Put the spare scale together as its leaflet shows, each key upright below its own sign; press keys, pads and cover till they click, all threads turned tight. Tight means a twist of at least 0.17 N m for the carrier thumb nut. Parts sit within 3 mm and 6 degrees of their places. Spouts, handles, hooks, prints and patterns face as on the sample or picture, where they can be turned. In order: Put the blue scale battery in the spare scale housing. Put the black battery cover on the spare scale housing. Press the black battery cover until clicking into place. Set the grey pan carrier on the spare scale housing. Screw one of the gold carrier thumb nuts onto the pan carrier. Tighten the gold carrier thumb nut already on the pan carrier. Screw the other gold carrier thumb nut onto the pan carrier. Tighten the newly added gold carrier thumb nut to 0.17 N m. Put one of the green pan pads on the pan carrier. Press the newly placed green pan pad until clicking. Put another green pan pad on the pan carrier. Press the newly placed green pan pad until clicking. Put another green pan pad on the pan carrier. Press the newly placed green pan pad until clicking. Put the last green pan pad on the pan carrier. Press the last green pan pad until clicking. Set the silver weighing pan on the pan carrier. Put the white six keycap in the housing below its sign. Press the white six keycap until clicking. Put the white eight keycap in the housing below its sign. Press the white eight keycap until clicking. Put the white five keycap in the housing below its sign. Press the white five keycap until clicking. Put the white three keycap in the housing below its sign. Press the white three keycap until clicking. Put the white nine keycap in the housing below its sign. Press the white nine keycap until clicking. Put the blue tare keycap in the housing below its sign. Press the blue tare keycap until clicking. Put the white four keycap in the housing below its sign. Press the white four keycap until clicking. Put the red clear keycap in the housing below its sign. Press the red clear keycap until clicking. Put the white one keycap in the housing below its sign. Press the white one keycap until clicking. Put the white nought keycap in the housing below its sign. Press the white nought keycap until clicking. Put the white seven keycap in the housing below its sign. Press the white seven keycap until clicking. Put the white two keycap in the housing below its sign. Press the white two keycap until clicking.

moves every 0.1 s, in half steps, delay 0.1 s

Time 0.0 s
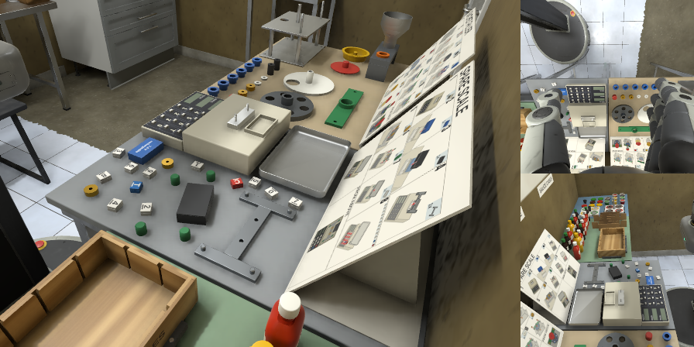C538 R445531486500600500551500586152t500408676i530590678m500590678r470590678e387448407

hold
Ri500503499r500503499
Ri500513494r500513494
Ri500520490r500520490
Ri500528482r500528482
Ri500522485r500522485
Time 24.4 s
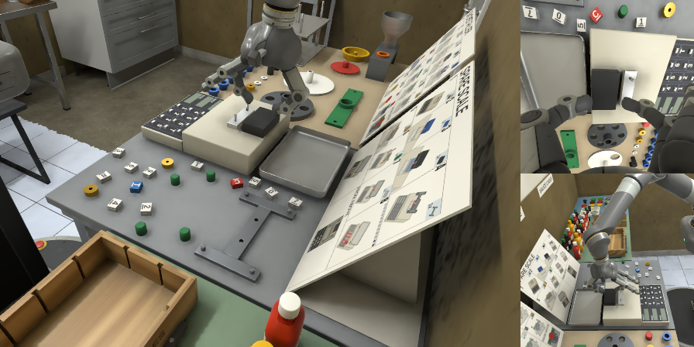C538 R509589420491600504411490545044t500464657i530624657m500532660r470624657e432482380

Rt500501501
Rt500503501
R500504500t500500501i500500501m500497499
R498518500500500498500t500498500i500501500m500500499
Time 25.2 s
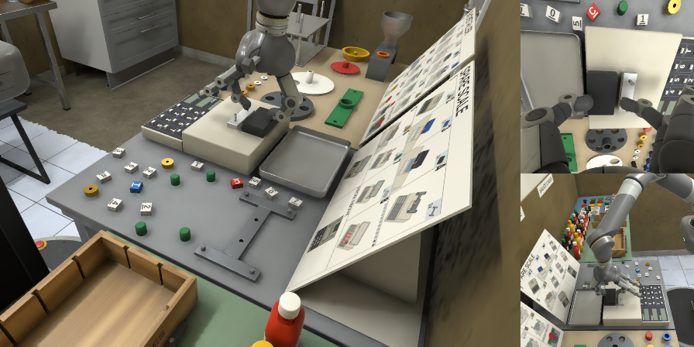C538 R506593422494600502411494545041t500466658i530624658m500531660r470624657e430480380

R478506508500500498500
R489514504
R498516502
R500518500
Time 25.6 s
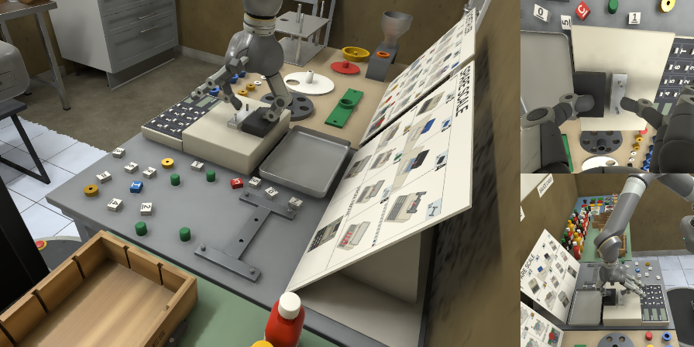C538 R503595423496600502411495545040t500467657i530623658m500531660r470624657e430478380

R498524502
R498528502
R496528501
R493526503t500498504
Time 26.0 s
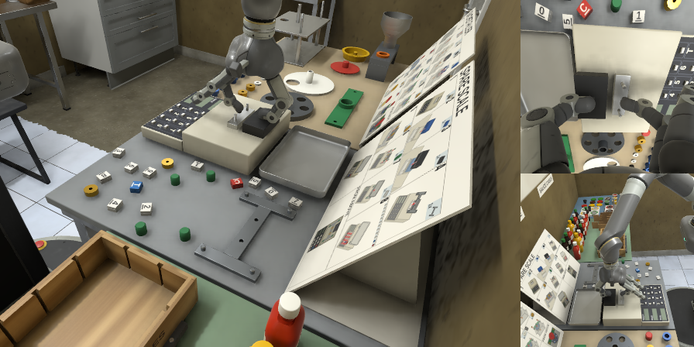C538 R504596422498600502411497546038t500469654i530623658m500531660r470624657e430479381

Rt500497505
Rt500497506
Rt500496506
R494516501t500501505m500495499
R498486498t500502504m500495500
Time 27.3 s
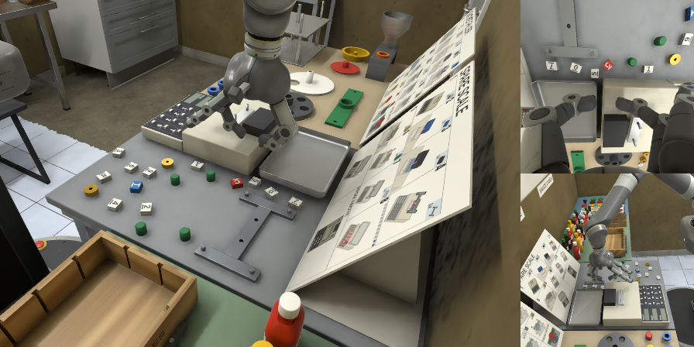C538 R504597389495600503411494545029t500471658i530621661m500524659r470621661e425479362

R498540384r500505496
R497538390
R499534402500500500500
R499526427
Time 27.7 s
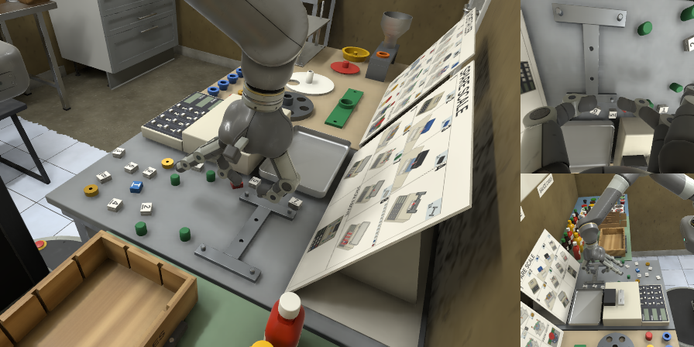C538 R503605364494600503411493545031t500472658i530625657m500526660r470623659e425484352

R498516453
R499506480r500502498
hold
hold
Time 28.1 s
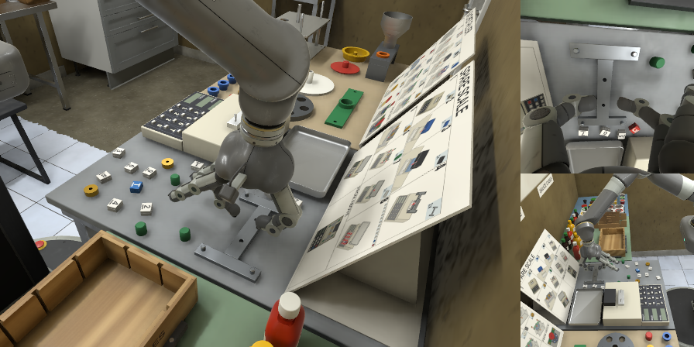C538 R503608355494600503411493545031t500472658i530625657m500526660r470623658e424486349

hold
R502506500
R502516500
R502522500
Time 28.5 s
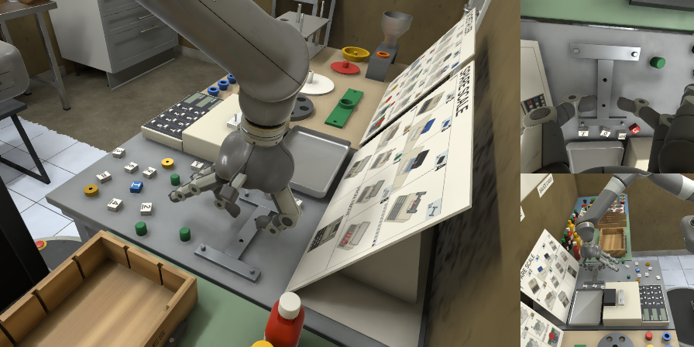C538 R504609355494600503411493545031t500472658i530625657m500526660r470623659e425487349

R500522500
R498516500
R498512500t500504500m500496500r500502498
R500508500t500505500m500495500
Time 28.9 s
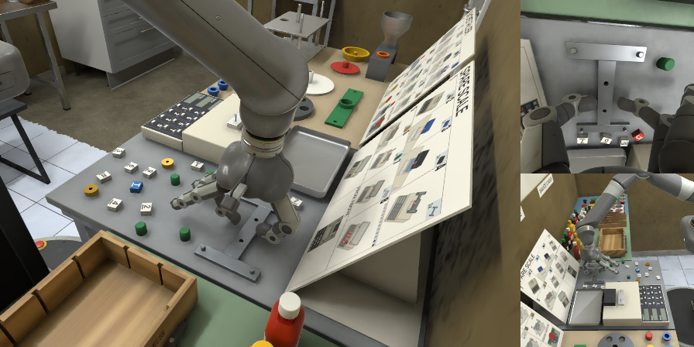C538 R504613355494600503411493545031t500472658i530625657m500526660r470623659e426489348

R500506500m500495500
Rt500503500m500495500
Rt500498500m500495500
Rt500497500m500495500
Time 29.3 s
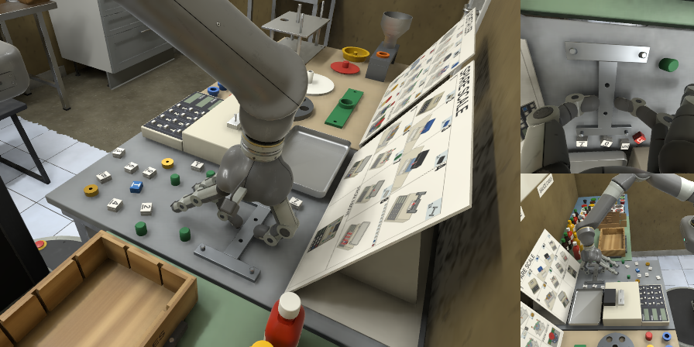C538 R504614355494600503411493545021t500476658i530625657m500520660r470622659e426490348

Rm500495500
Rt500501500m500499500
Rt500503499i500496503m500497498r500500499
Rt500505499i500493506m500497498r500497503
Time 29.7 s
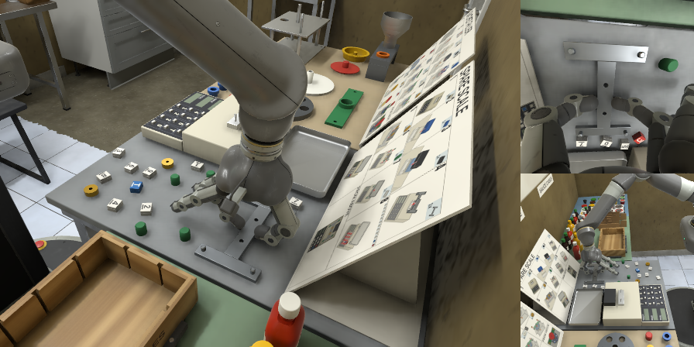C538 R504614355494600503411493545019t500474658i530625657m500516660r470622659e426490348

Ri500493506m500496498r500495504
R500496500t500505499i500492506m500495498
R500480500t500507497i500492506m500490495r500497503
R500458502t500509496i500492506m500486492r500493505
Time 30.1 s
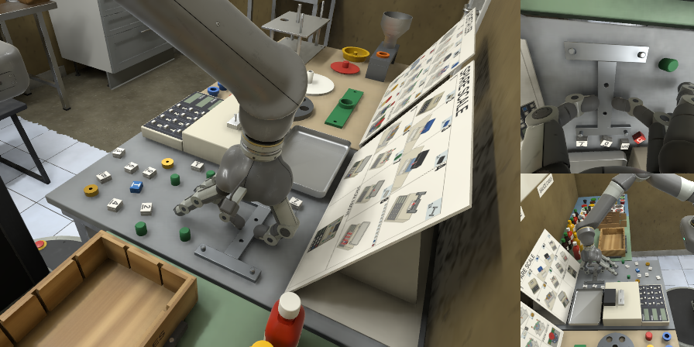C538 R504614355494600503411493545018t500476658i530616664m500517661r470617664e426489348

R498430510i500492505r500492506
R498408524t500510495i500492505m500485492r500494504
R496414558498500498500i500492505r500499501
R492434592i500492505
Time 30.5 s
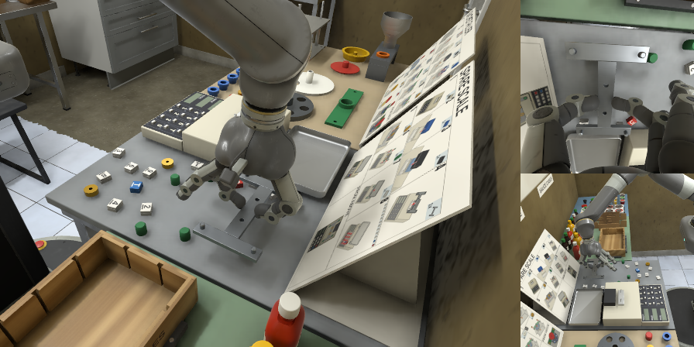C538 R504598359495600503411494545018t500476659i530606670m500517660r470607671e421479353

R490460614498500498500i500493504
R491478622498500498500
R491486624498500498500
R491484624498500498500i500498501r500499500
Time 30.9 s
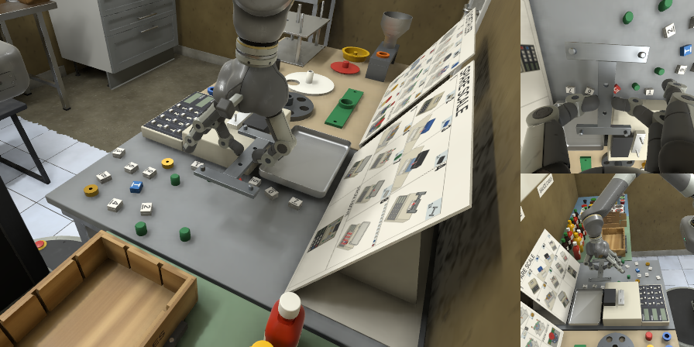C538 R501590384497600501411497545018t500476659i530599675m500517660r470608670e420472365

R489484624
R489486622500500498500
R490490616i500498500r500495503
R490496602498500498500r500493504
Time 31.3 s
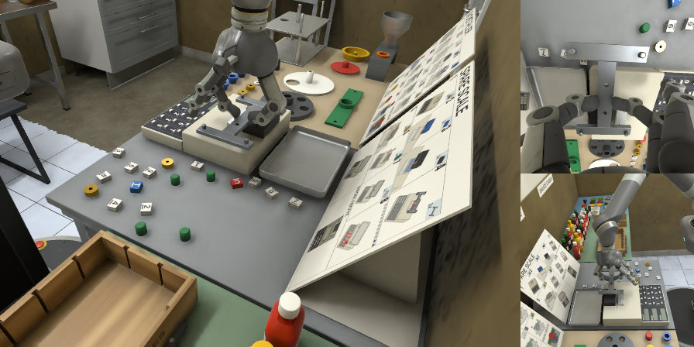C538 R499587411499600501411499546018t500476659i530598675m500517660r470607670e421470377

R493506574
R497516542i500498501
R499512516r500497501
hold
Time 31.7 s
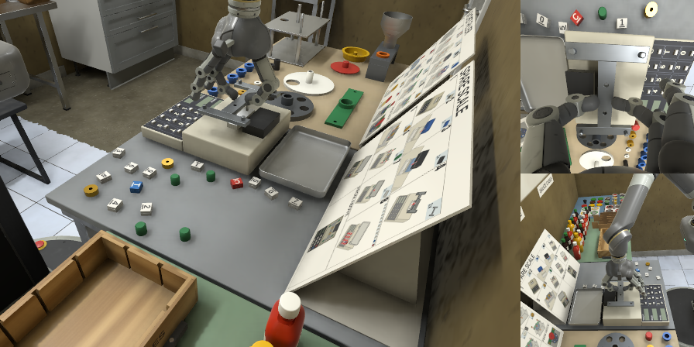C538 R497589426499600499411500546018t500476659i530595676m500517660r470600674e424472382

Rr500497501
Rr500497501
R500500498
R500502498
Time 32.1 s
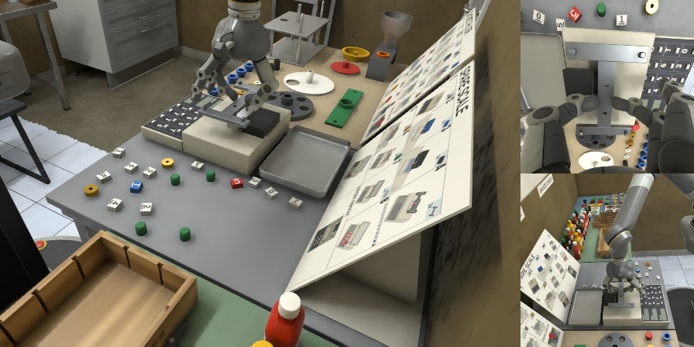C538 R497589426499600500411500546018t500476659i530594676m500517660r470597675e424472382

R500506500500500498500
R500508500
R500508500
R500508498
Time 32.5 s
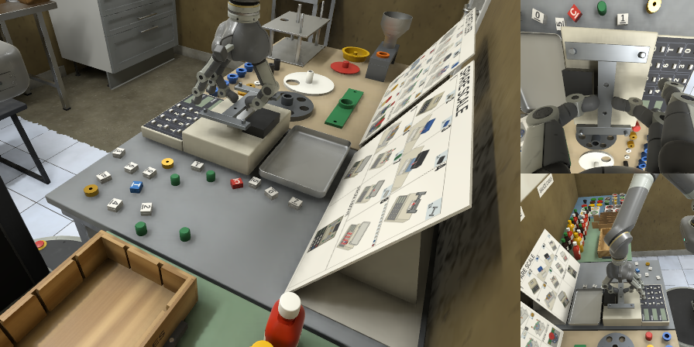C538 R498591426500600500411500546018t500476659i530594677m500517660r470596676e424472382

R500510498
R498508500
R500508502
R500508500
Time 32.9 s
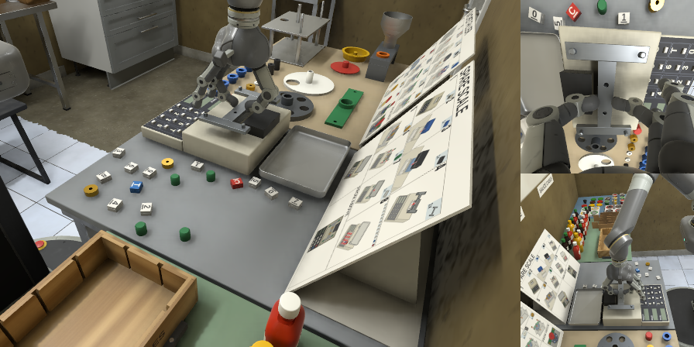C538 R498593426500600500411500546018t500476659i530594677m500517660r470596676e425473382

R500508500
hold
hold
hold
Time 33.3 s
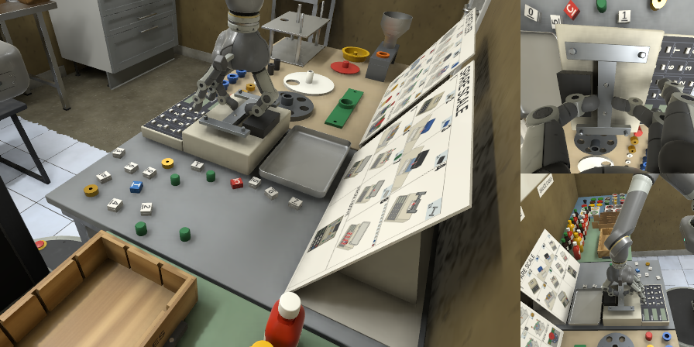C538 R498595426500600500411500546018t500476659i530594677m500517660r470596676e426474382

Rt500505498m500492497
Rt500500501m500499500
R498496500t500498500m500502500
Rt500497500m500503500
Rt500498499i500510495m500506500r500510495
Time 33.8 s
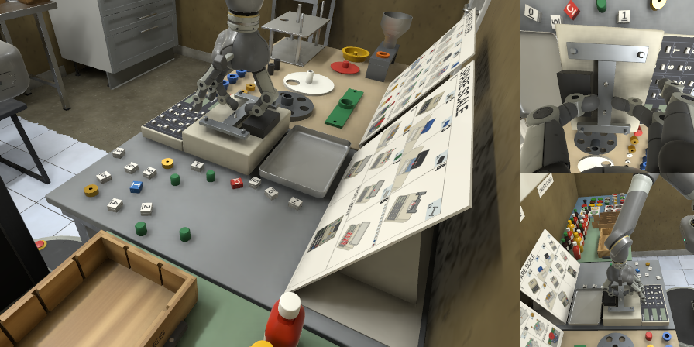C538 R497594426500600500411500546019t500475659i530594677m500517661r470596676e425473382

Rt500500499i500517491r500517491
R500498498t500500499i500517491m500504499r500517490
R493484495t500499499i500516489m500504499r500516489
R482472487i500514489r500513490
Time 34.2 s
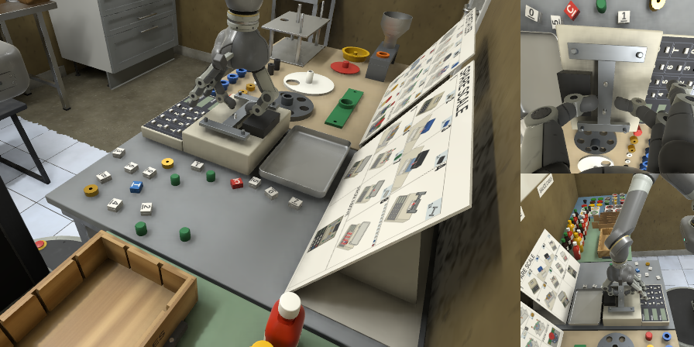C538 R497594425500600500411500546025t500474658i530610668m500522660r470611667e424472382

R455474468502500502500i500512491m500502500r500511492
R428486449503500507500
R412498436505500509500i500504497
R406508433505500509500r500501499
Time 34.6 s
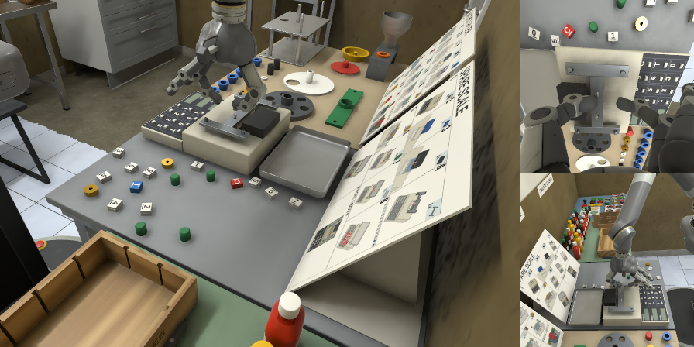C538 R486589417498600501411497545028t500473657i530624658m500525660r470623658e414464375

R406516433504500511500
R408526433504500511500
R428550447504500511500
R449570465505500509500e518518477
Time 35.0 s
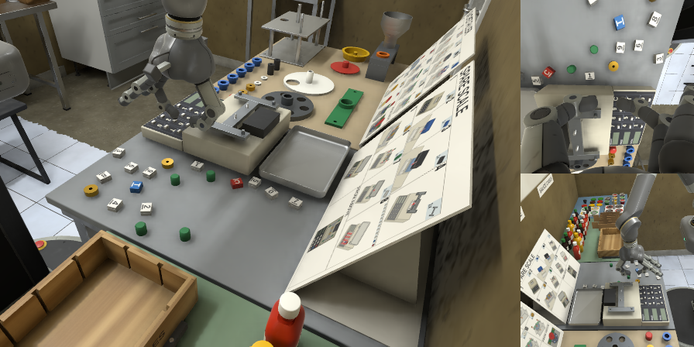C538 R465594402491600505411490545028t500473657i530625657m500525660r470623659e406460367

R475566481503500507500
R493548493
R498524498
hold
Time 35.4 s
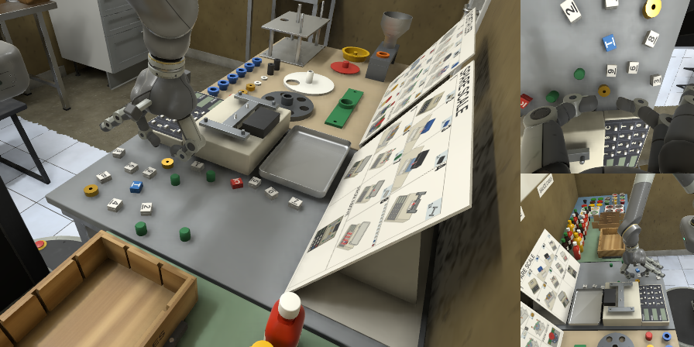C538 R460607399487599507412486545029t500473657i530624657m500525660r470623659e411464365

hold
hold
R500500500
R500504502
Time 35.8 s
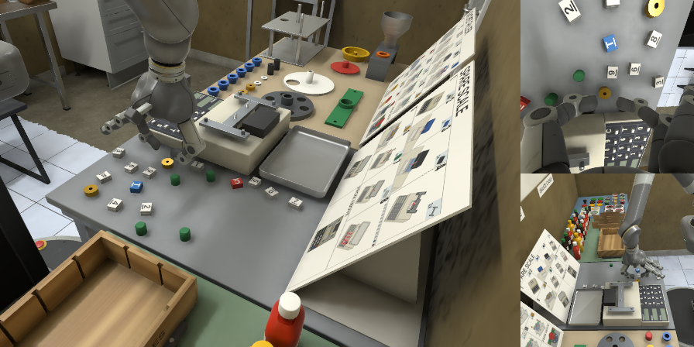C538 R461607399488599506412486545029t500473657i530624657m500525660r470623659e411464365

R499512504
R500518502
R500522500
R500520500
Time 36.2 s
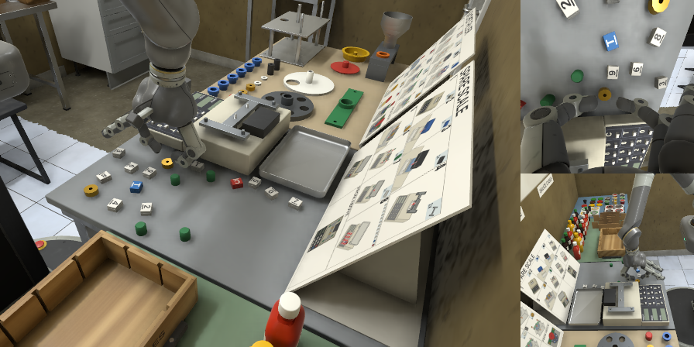C538 R460611399487599506412486545029t500473657i530624657m500525660r470623659e414466365

R500516500
R500510500t500505500m500495500
hold
R500502500m500495500
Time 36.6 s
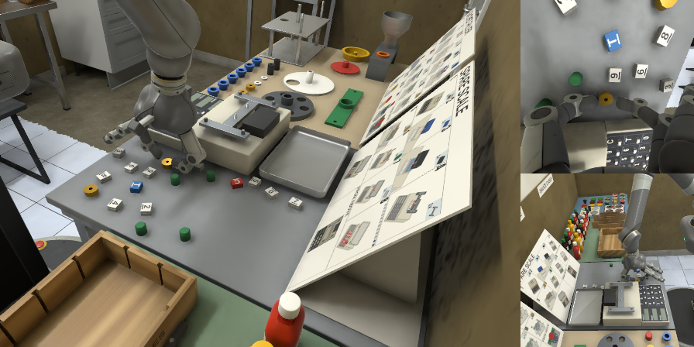C538 R461613399488599506412486545023t500476657i530624657m500522660r470623659e415467365

Rt500503500m500495500
Rt500503500m500495500
Rm500495500
Rt500499500m500499499
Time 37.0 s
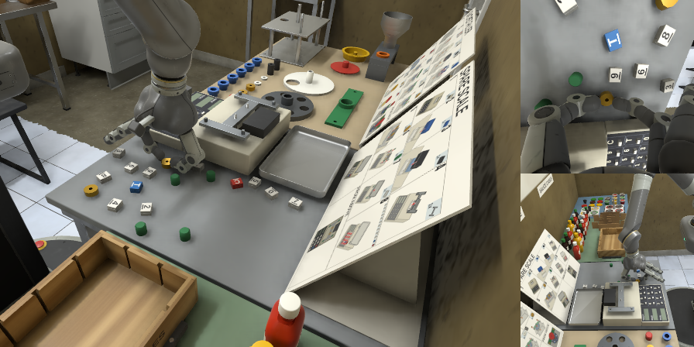C538 R461613399488599506412486545017t500478658i530624657m500518661r470623659e415467365

Rt500500499i500498502m500497498r500499501
Ri500495504r500497503
Rt500502499i500494505m500496499r500496503
Ri500495504r500496503
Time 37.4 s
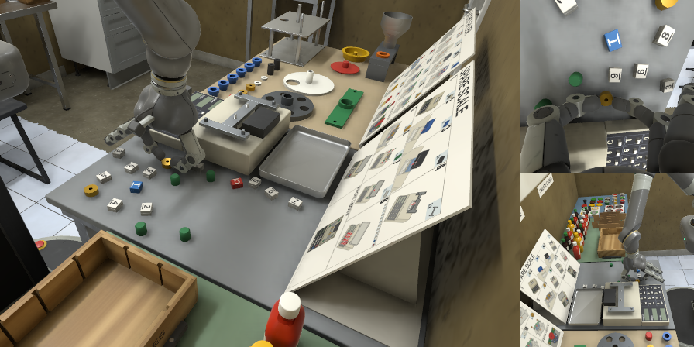C538 R461613399488599506412486545017t500477658i530620661m500517660r470620661e415468365

R500490500i500494505r500497503
R500472500i500494504r500494504
R504446503500496500500
R509420506500490500500i500498501
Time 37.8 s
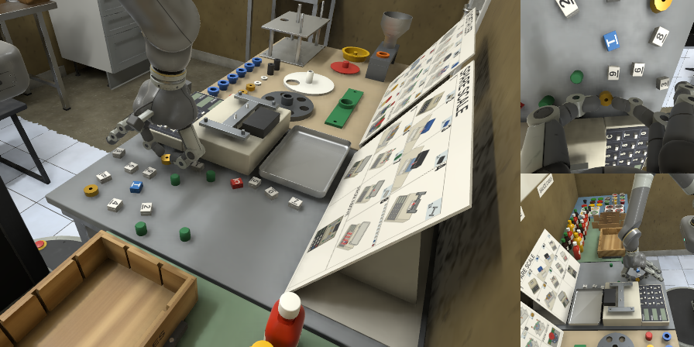C538 R461607400488599506411486544017t500477658i530613666m500517661r470614666e412464365

R527410517500484500500i500497502r500497502
R555416536500476500500
R579432550500472502500
R593452561500470502500
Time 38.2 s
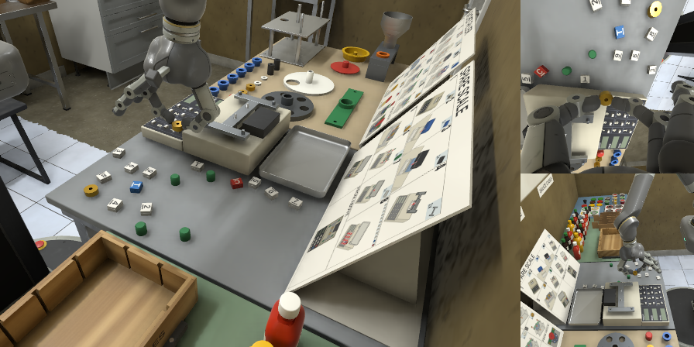C538 R472589407487599504405486529017t500477658i530611668m500517661r470611667e409462369

R598468568500470500500
R599476570500472500500
R591490571500474500500
R579512569500476498500
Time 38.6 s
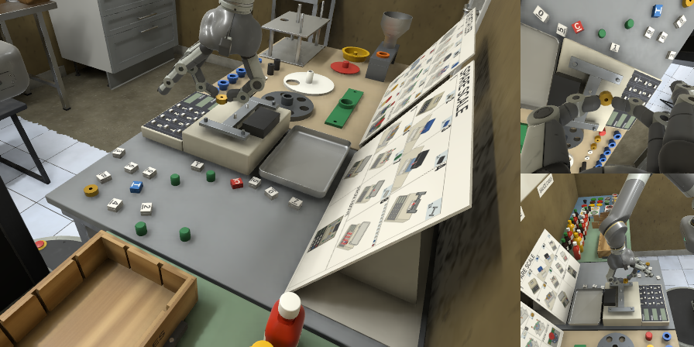C538 R492583422485599501401485507017t500477658i530610668m500517661r470611668e425473377

R557526559500482498500
R533530542
R516522523
R505510507
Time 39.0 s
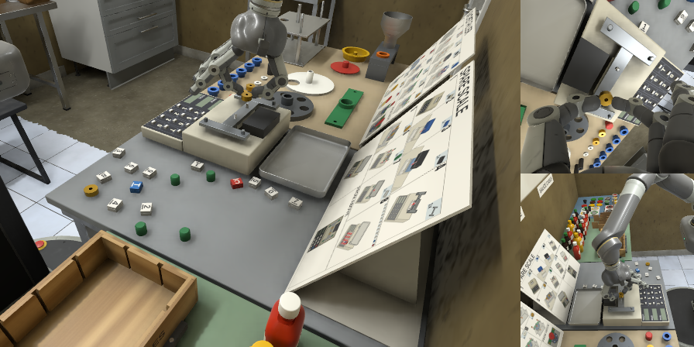C538 R501589432485599500401485499017t500477658i530610668m500517661r470611668e433483384

R500502500500500498500
hold
hold
R498506500
R498512500
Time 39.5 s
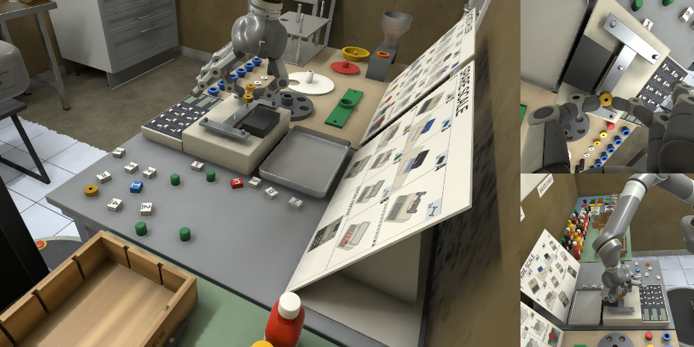C538 R501589432486599500401486499017t500477658i530610668m500517661r470611668e433483384

R500512500
R500510500
R500508500
R500506500
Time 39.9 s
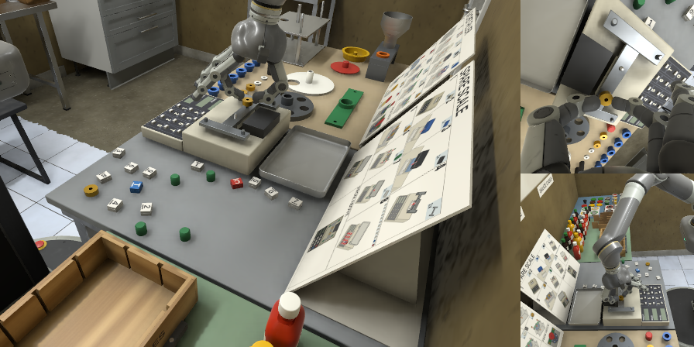C538 R501592432486599500401486499017t500477658i530610668m500517661r470611668e434484384

hold
hold
R500502498500542500500
R500502498500586500500e487480504
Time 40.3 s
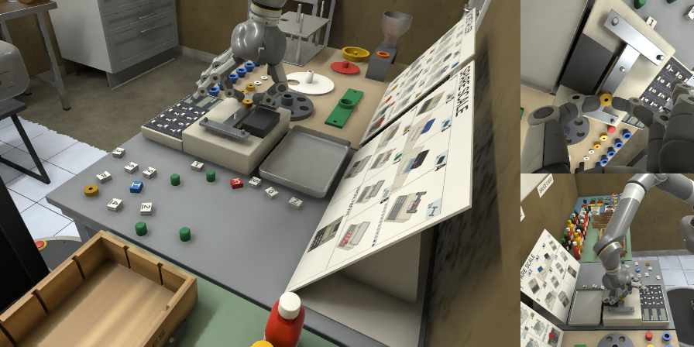C538 R501592432486599502402486512017t500477658i530610668m500517661r470611668e434484383

R498502498500600500500e480472513
R498500498500602500500
R498500498500602500500
R498502498500600500500
